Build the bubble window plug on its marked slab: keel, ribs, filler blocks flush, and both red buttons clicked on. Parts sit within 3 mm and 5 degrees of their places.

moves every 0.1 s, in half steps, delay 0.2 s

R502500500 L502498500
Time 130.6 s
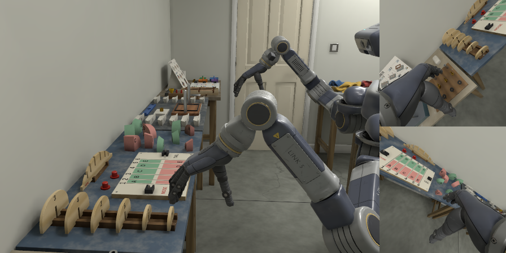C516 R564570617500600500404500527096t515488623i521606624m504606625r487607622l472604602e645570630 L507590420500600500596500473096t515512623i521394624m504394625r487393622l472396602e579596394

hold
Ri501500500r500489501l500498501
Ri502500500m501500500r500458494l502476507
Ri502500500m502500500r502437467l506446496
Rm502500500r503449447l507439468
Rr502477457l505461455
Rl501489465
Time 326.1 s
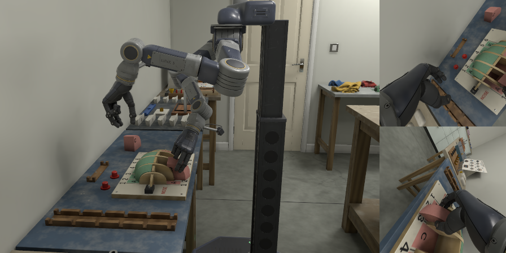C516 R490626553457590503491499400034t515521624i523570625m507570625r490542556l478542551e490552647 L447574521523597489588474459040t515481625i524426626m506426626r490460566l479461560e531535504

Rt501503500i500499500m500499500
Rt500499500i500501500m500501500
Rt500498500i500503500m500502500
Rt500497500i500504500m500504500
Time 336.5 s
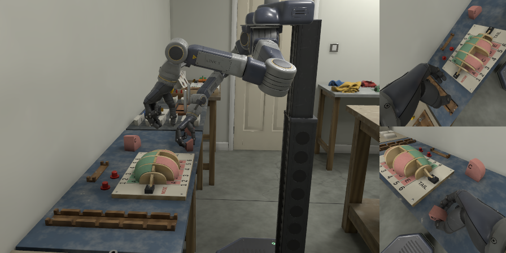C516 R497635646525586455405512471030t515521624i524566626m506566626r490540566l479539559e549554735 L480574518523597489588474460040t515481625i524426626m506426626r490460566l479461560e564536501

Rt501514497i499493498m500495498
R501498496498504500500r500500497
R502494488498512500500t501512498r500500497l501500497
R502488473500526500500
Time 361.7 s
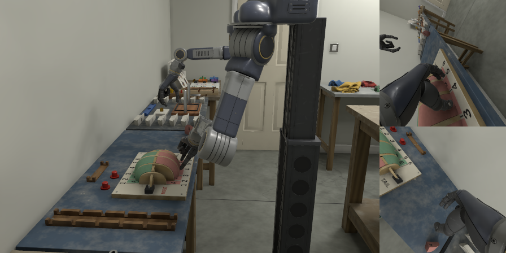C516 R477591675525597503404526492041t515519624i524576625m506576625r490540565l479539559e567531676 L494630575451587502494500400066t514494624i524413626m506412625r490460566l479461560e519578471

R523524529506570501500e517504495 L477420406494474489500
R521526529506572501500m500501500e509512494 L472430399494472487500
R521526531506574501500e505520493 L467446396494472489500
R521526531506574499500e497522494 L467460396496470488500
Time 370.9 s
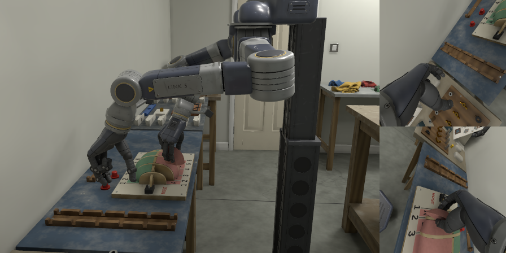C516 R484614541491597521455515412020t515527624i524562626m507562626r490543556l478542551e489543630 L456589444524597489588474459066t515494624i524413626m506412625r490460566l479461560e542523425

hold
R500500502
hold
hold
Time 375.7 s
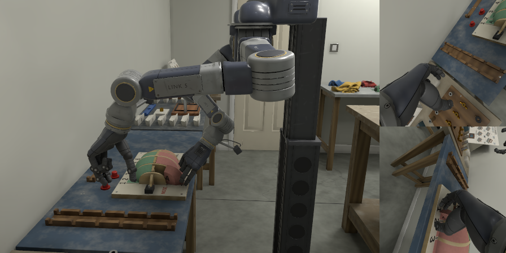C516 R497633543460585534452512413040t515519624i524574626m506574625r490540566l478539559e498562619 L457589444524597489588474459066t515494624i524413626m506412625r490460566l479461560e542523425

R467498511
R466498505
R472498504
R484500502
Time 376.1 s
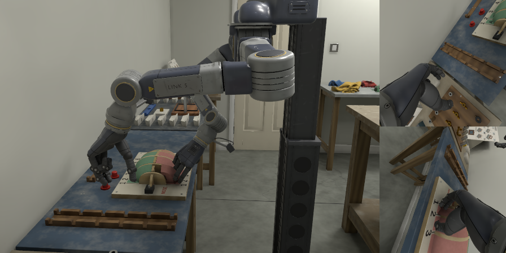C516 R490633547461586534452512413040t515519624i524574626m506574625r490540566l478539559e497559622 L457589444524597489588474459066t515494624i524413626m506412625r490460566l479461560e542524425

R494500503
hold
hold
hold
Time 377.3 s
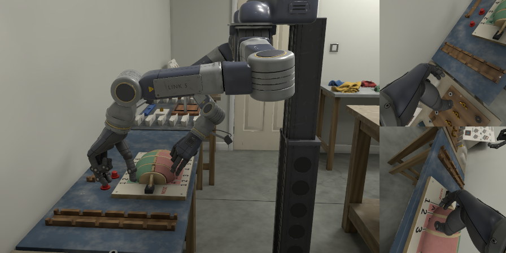C516 R490621546461586533452512413040t515519624i524574626m506574625r490540566l478539559e494554624 L457589444524597489588474459066t515494624i524413626m506412625r490460566l479461560e542523425

R502448502e490484502
R502466502e494490499
R502484502e496496499
hold
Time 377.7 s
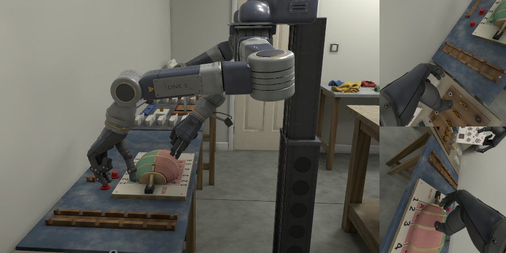C516 R490607546461586533452512413040t515519624i524574626m506574625r490540566l478539559e491551624 L457589444524597489588474459066t515494624i524413626m506412625r490460566l479461560e542523425

hold
hold
hold
R487502508497502496500t500502500i500498499m500498500
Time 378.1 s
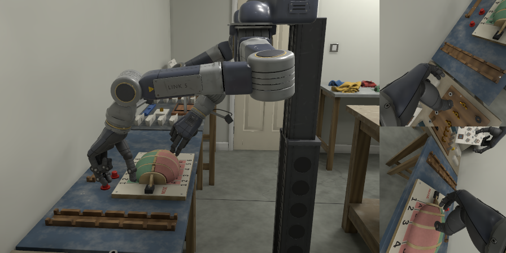C516 R490606546461586534452512413040t515519624i524574626m506574625r490540566l478539559e491550624 L457589444524597489588474459066t515494624i524413626m506412625r490460566l479461560e542523425

R466506514493506493500t500504500i500497499
R435512522488512490500t500502500i500498500
R408518531486516486500t500502500i500499500e514476563
R392522537481518483500t500499500i500501500m500501500e518474560
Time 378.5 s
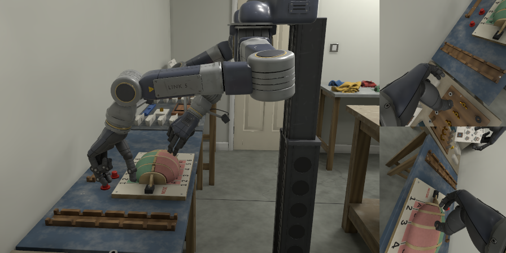C516 R485607548465588532450511414036t515521624i524572625m506572625r490540566l478539559e493549631 L457589444524597489588474459066t515494624i524413626m506412625r490460566l479461560e542523425

R387522538479520481500i500501500m500500501e518478552
R385522539479520483500e514484536
R387524538477520485500e505486521
R387532540477520485500i500499500
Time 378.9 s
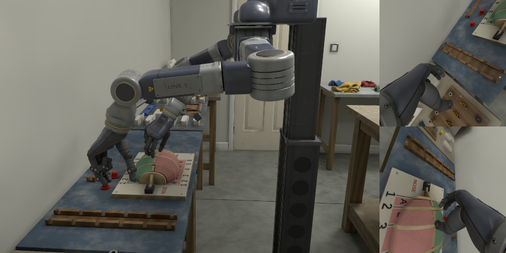C516 R461613555481595523439507421036t515521624i524573625m506573625r490540566l478539559e496544641 L456588444524597489587474459066t515494624i524413626m506412625r490460566l479461560e542523425

R387542540477518485500m500500499
R396556537478518487500
R410562530480516491500
R441548522485510494500e491518467
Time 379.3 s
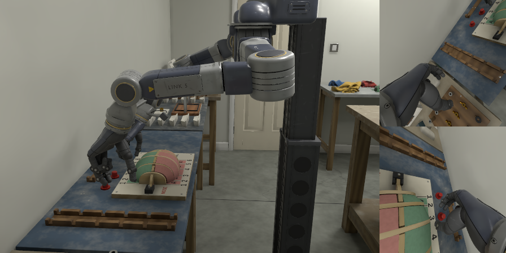C516 R437621563495599509429503430036t515521624i524572625m506572625r490540566l478539559e495543640 L457589444524597489588474459066t515494624i524413626m506412625r490460566l479461560e542524425

R471530511491506497500
R490516504
hold
R504502501
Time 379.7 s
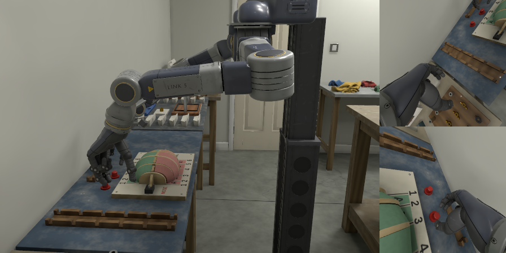C516 R424630567500600500424500435036t515521624i524572625m506572625r490540566l478539559e494546635 L456589444524597489587474459066t515494624i524413626m506412625r490460566l479461560e543523425

hold
hold
hold
hold
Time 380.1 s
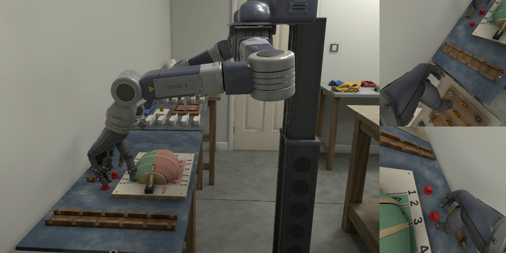C516 R424631567500600500424500435036t515521624i524572625m506572625r490540566l478539559e494547635 L457589444524597489588474459066t515494624i524413626m506412625r490460566l479461560e542523425

hold
R504498499
hold
R504498501
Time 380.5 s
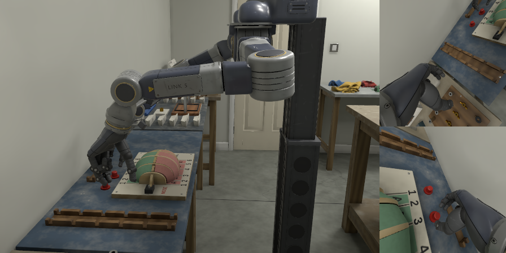C516 R424631567500600500424500435036t515521624i524572625m506572625r490540566l478539559e494547635 L457589444524597489588474459066t515494624i524413626m506412625r490460566l479461560e542523425

hold
hold
R502504502
R502512502
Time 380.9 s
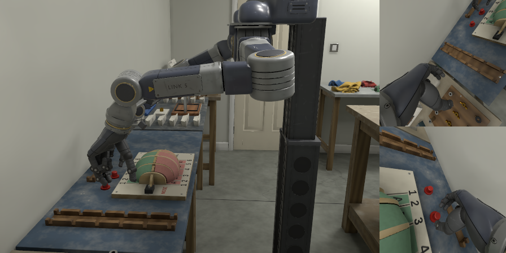C516 R425631567500600500424500435036t515521624i524572625m506572625r490540566l478539559e494547635 L457589444524597489588474459066t515494624i524413626m506412625r490460566l479461560e542523425

R500524500500502500500
R500532500
R502528500498502500500
R500518502
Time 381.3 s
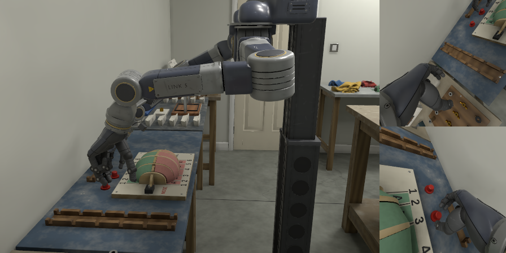C516 R424636567500600500423500436036t515521624i524572625m506572625r490540566l478539559e494550632 L457589444524597489588474459066t515494624i524413626m506412625r490460566l479461560e542523425

hold
hold
hold
hold
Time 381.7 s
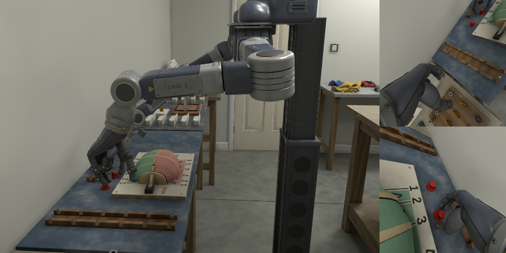C516 R424638567500600499423500436036t515521624i524572625m506572625r490540566l478539559e495552631 L457589444524597489588474459066t515494624i524413626m506412625r490460566l479461560e542523425

hold
hold
hold
R502498502t500504500i500496500m500496500
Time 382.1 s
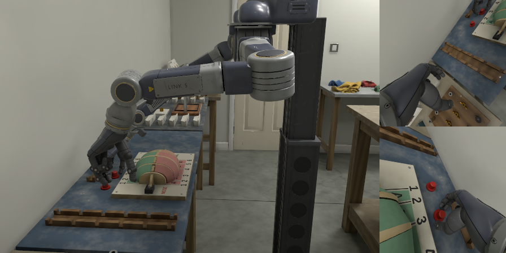C516 R424638567500600499423500436036t515521624i524572625m506572625r490540566l478539559e495552631 L457589444524597489588474459066t515494624i524413626m506412625r490460566l479461560e542523425

hold
Ri500496500m500496500
Rt499503500i500496500m500496500
Rt499503500i500496500m500496500
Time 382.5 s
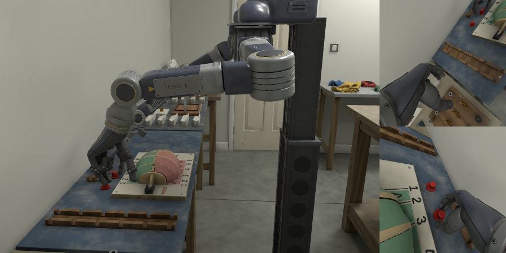C516 R424638567500600499423500436029t516524624i524569625m506569625r490540566l478539559e495552631 L457589444524597489588474459066t515494624i524413626m506412625r490460566l479461560e542523425

Rt500503500i500496500m500496500
Rt500503500i500496500m500496500
Rt500503500i500496500m500496500
Rt500504500i500495500m500496500
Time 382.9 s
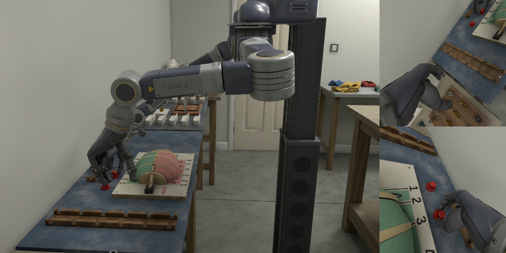C516 R424638567500600499423500436021t515528624i524563625m506564625r490540566l478539559e495552631 L457589444524597489588474459066t515494624i524413626m506412625r490460566l479461560e542523425

Rt500504500i500495500m500496500
Rt500504499i499498499m500499499
Rt501515495i498494497m500494497r500501498l501500498
Rt503525491i498490496m499490495r500500497
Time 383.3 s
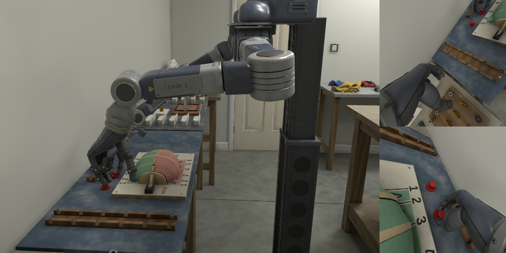C516 R424638567500600499423499436017t515529625i524560626m506561625r490540566l478539559e495551631 L457589444524597489588474459066t515494624i524413626m506412625r490460566l479461560e542523425

Rt503526490i498488495m499488494l501500497
R507490507500504500500i498487495m499486494r500500497
R519478519500508500500i498486495r500500497l500500498
R537458539500516500500r500500497l500500498
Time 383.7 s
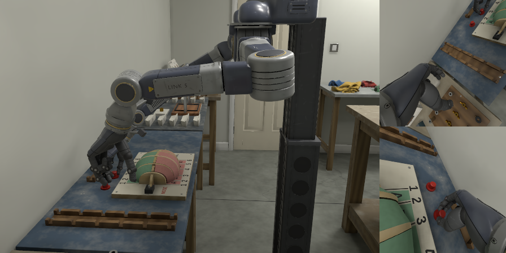C516 R424638567500600500422500437013t515532624i524560625m506561625r490540562l479540556e495551632 L457589444524597489588474459066t515494624i524413626m506412625r490460566l479461560e542523425

R556438560500524500500t502525490m500487494r500500497l500500498
R571430576500530500500
R580438585500536500500r500501497l500501498e589506587
R583452588500538498500e599512573
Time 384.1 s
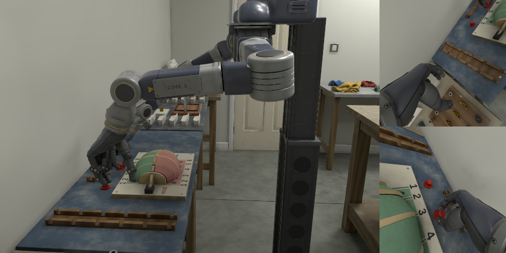C516 R433628577499600500415499448013t515532624i524559625m506560625r490540559l479540554e505548650 L456589444524597489587474459066t515494624i524413626m506412625r490460566l479461560e543523425

R583468590500538498500e609518560
R585486590500538498500r499501499l500501498e615522547
R585500590502540498500e619522534
R583512588502538498500e617518520
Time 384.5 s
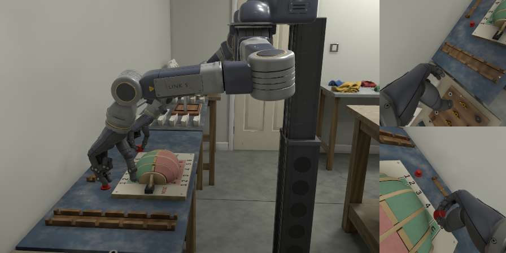C516 R453619598499600499403499478013t515532624i525559625m506560625r490541557l479541552e530552664 L457589444524597489588474459066t515494624i524413626m506412625r490460566l479461560e542524425

R578526583500534498500r500502499e611514509
R565532567500528498500e591512500
R541526542500518498500
R522516521500510498500
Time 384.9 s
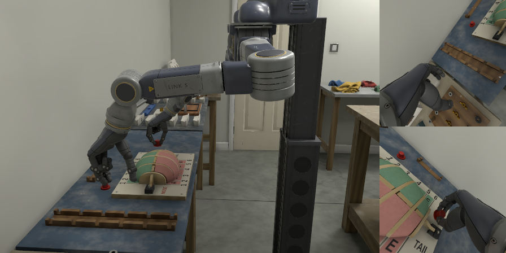C516 R469623615499600499400499504013t515532624i525559625m506560625r490543556l478541551e554556666 L457588444524597489588474459066t515494624i524413626m506412625r490460566l479461560e542524425

R510510511
hold
R502500502502500500500
hold
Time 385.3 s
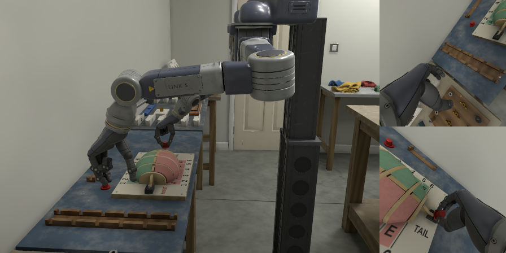C516 R472626618500600499400500508013t515532624i525559625m506560625r490543556l478541551e558556665 L457589444524597489588474459066t515494624i524413626m506412625r490460566l479461560e542524425

hold
hold
hold
hold
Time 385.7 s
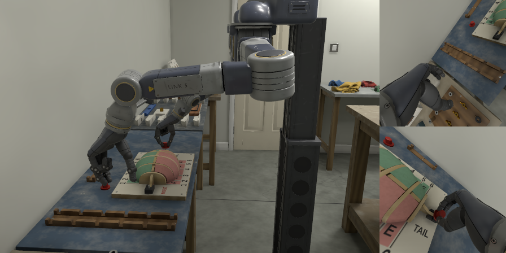C516 R472626618500600500400500508013t515532624i525559625m506560625r490543556l478541551e558557665 L457588444524597489588474459066t515494624i524413626m506412625r490460566l479461560e542524425

R502502500
hold
hold
hold
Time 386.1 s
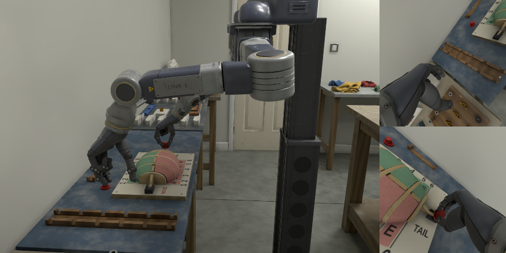C516 R472626618500600500400500508013t515532624i525559625m506560625r490543556l478541551e558557665 L457589444524597489588474459066t515494624i524413626m506412625r490460566l479461560e542524425

R500506502
R498512502
R496510503
R496506501
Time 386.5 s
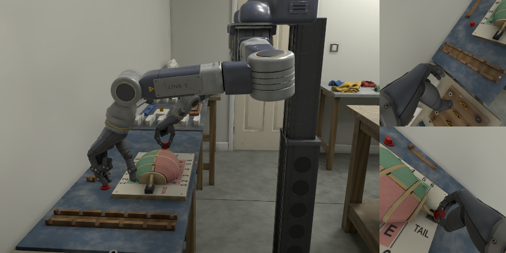C516 R471627618500600500400500508013t515532624i525559625m506560625r490543556l478541551e558557665 L457588444524597489588474459066t515494624i524413626m506412625r490460566l479461560e542524425

R500502498
R503502495
R507502495
R510502498
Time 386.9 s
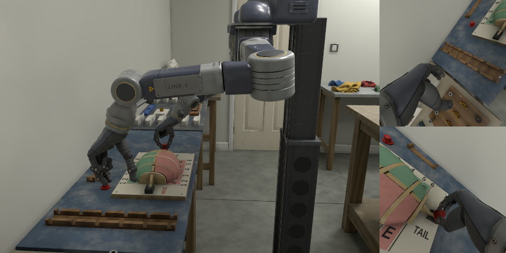C516 R471628618500600500400500508013t515532624i524559625m506560625r490543556l478541551e557558664 L457588444524597489588474459066t515494624i524413626m506412625r490460566l479461560e542524425

R511502504
R507502509
R504504510
R497504509
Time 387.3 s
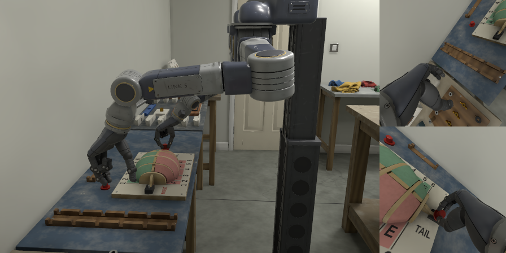C516 R472628618500600500400500508013t515532624i525559625m506560625r490543556l478541551e558558665 L457589444524597489588474459066t515494624i524413626m506412625r490460566l479461560e542524425

R494500503
R494500499
R498502498
R502504498
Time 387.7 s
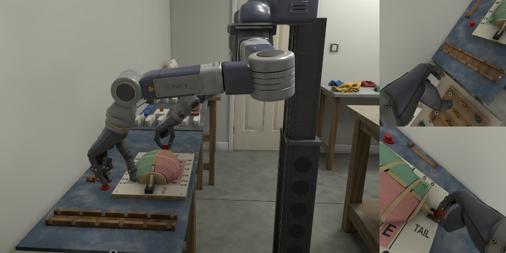C516 R471628618500600500400500508013t515531624i524558625m506560625r490543556l478541551e557558665 L457588444524597489588474459066t515494624i524413626m506412625r490460566l479461560e542524425

R502504500
R502502500
hold
hold
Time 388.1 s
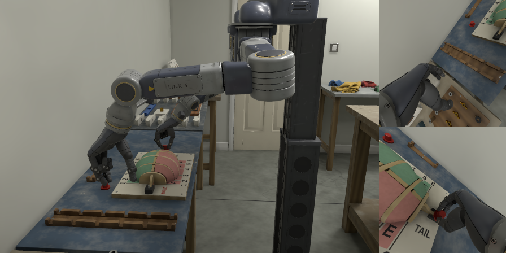C516 R471629618500600500400500508013t514531624i524558625m506560625r490543556l478541551e558558664 L456589444524597489587474459066t515494624i524413626m506412625r490460566l479461560e542524425

R502502500
R502504500t504526490
R502508500
R502512500
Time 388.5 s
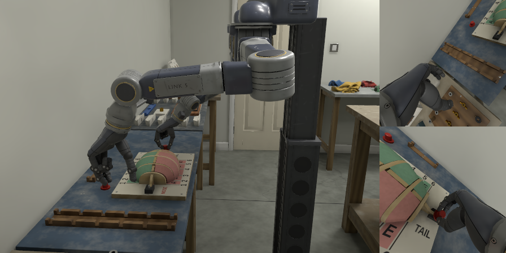C516 R471630618500600500400500508013t514531624i524558625m506560625r490543556l478541551e558558664 L457588444524597489588474459066t515494624i524413626m506412625r490460566l479461560e542524425

R502518500
R502524500
R502528502
R502530500
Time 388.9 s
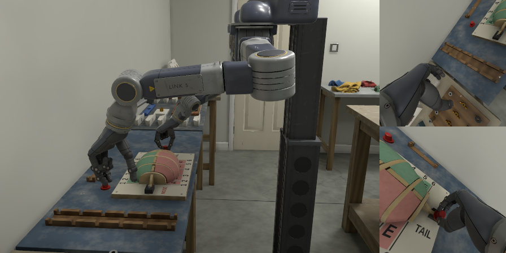C516 R471630618499600500400499508013t514530624i524557624m506559624r490543556l478541551e558559663 L457588444524597489588474459066t515494624i524413626m506412625r490460566l479461560e542524425

R502532502
hold
hold
R502528502
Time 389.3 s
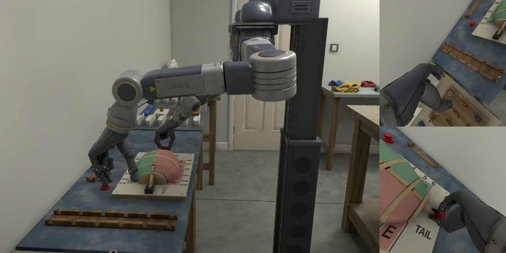C516 R471630618498600500400498508013t514529624i524556624m506558624r490543556l478541551e558559663 L457588444523597489588474459066t515494624i524413626m506412625r490460566l479461560e542524425

R504522501
R504516501
R502508502
R502504500
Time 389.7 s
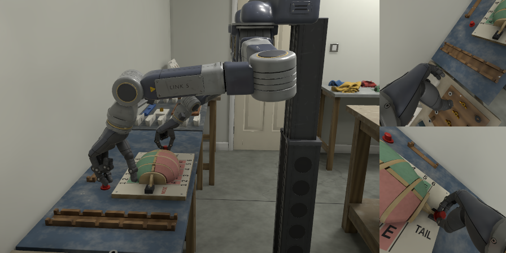C516 R471630618499600500400499508013t514529624i524557624m506559624r490543556l478541551e558559663 L457589444524597489588474459066t515494624i524413626m506412625r490460566l479461560e542524425

R502502500
R502500500
R502496500
R502496500
